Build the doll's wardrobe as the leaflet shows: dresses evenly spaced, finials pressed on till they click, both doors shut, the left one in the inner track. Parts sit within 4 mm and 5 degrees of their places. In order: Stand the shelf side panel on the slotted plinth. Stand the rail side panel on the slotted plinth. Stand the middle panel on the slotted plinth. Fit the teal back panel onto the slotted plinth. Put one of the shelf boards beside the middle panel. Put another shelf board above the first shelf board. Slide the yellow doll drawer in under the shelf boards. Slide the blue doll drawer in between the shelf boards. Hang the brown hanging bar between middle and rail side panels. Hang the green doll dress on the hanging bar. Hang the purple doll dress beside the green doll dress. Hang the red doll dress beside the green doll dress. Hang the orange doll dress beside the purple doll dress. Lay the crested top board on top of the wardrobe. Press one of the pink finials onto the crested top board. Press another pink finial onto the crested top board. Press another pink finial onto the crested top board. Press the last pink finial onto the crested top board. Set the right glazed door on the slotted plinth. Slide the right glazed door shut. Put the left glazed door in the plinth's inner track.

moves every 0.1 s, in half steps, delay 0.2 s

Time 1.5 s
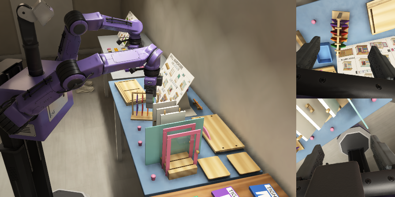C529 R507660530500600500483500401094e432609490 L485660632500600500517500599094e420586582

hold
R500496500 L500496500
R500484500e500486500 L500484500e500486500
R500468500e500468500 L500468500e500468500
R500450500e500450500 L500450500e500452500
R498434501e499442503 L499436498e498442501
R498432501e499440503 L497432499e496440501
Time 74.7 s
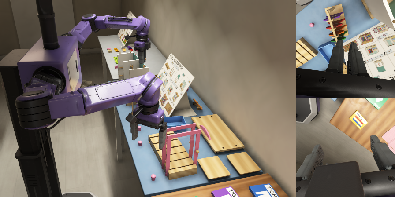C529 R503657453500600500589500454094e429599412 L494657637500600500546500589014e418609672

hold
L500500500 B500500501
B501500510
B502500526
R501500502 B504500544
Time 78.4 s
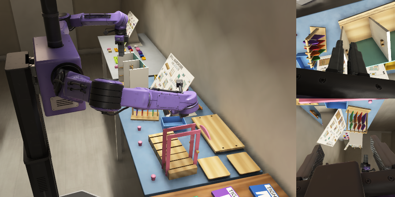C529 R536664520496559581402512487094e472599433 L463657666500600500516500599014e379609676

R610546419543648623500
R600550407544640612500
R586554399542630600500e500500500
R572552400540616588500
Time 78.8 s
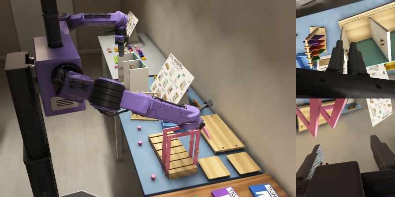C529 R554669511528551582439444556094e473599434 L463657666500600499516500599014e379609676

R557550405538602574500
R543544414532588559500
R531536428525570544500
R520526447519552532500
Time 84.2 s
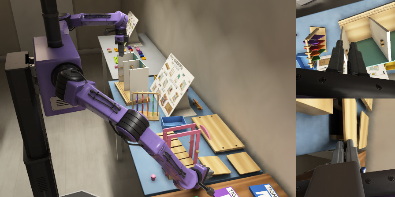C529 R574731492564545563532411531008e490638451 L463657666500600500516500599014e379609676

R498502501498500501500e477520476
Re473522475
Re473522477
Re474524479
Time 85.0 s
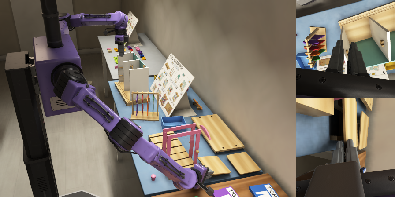C529 R573731493564545563532411531008e484644446 L463657666500600499516500599014e379609676

R503470501512500485500
R504454501518500479500
R508436499520500478497
R513412500517502482500
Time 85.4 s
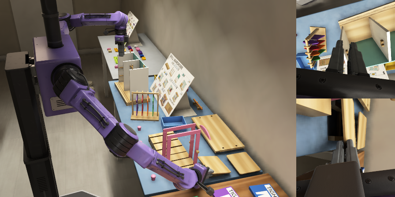C529 R574729493565542564530409529007e480647443 L463657666500600499516500599014e379609676

R520384504
R529358516506502492500
R534340533503504497500
R537334553501506497500
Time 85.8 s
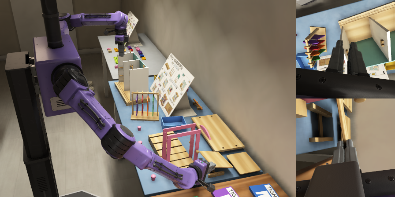C529 R575717493569529567521404520005e478645440 L463657666500600500516500599014e379609676

R536334570501506497500
R532338582501508497500 L500500500
R524340591503508495500
R511342595503510495500
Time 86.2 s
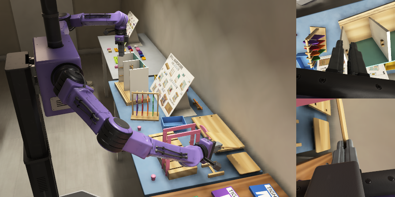C529 R581693499571528565520404519005e476634434 L463657666500600500516500599014e379609676

R497342598503510495500e496518501
R481344595503510497500e499520504
R470340592503512495500
R457344592503512495500
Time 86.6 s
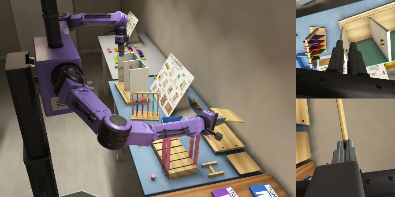C529 R583669514574526562519403517005e476633434 L463657666500600500516500599014e379609676

R445350594503514495500e525490519
R431358597503514495500
R421370603503516495500
R411386606503516495500
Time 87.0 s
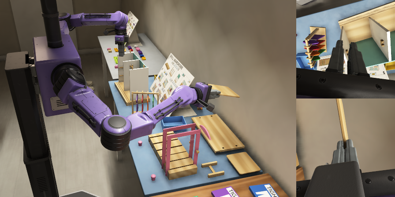C529 R578645529579524557518403515005e478634436 L463657666500600500516500599014e379609676

R404406608502518493500
R399438606504520492500
R395476595504522492500
R397520571504522492500
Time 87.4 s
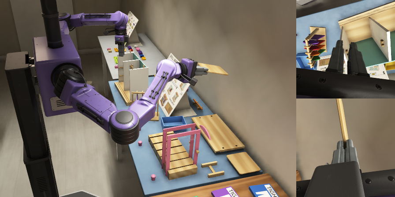C529 R564626545584521550517402513005e485633443 L463657666500600500516500599014e379609676

R402558541504524492500
R410598509504522492500e501550527
R418630481504522492500e481568506
R430648460504520492500e465572484
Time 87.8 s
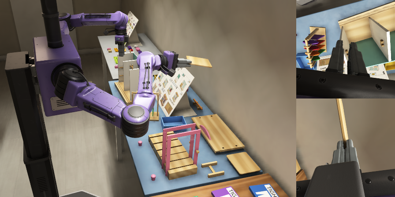C529 R548626557590517540514401510005e492635454 L463657666500600499516500599014e379609676

R440648448503518495500e458562474
R454624452501514496500
R468594460
R480556477
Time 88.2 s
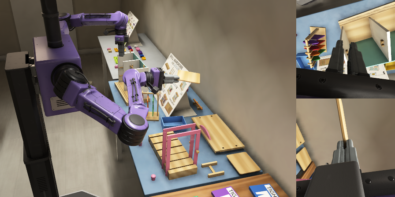C529 R537646553595512530511401506005e489645453 L463657666500600499516500599014e379609676

R492530488500502500500
hold
hold
R499500498
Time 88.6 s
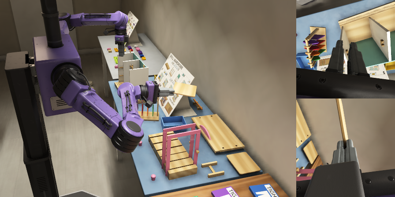C529 R533658548596511527510401506005e485649450 L463657666500600499516500599014e379608676

hold
hold
R500500500 B500500504
B500500512
B500500522
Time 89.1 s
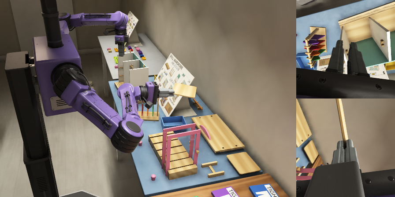C529 R533658548596512526510401506005e485649450 L463657666500600499516500599014e379608676

R499498503 L497500503 B500500531
R497498505 B500500539
B500500547
B500500555
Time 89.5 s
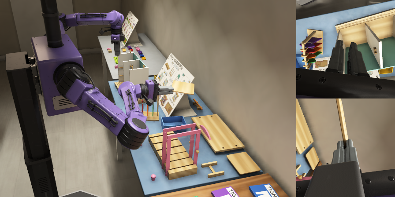C529 R532658558594512533510401506005e489649455 L454657670500600500510500600014e372608675

L498500501 B500500561
B500500567
B500500572
L497500499 B500500577
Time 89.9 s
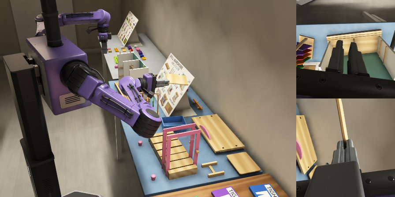C529 R527658580587512547509401508005e501649471 L432657679500600500494500600014e352609670

B500500581
R498500501 L497500499 B500500584
B500500586
B500500587
